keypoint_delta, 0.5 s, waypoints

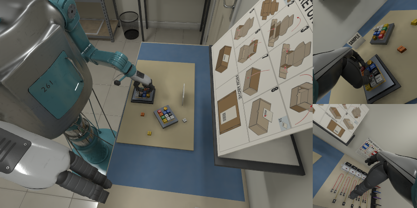R -142 289 69, 0 100 0, 95 0 -32, 96, tips 15 -12 123, 21 106 124, 4 106 125. L -85 772 606, 1 100 0, -100 1 8, 6, tips 18 -32 106, 18 -62 108, 6 -43 74. Base. Camera 818, -3 83 56, 100 3 0

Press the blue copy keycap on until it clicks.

L501503500504500499492500500t500495498i501509498m500500500
